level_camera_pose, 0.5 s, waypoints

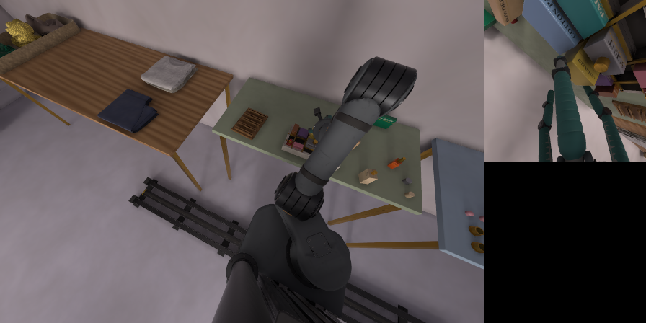R 398 641 524, 33 68 66, -29 74 -61, 83. Base. Camera 753, 0 89 46, 100 0 0
R599660381533568566471574439083 B500500500

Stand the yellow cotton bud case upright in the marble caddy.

R599662381532568566471574439093
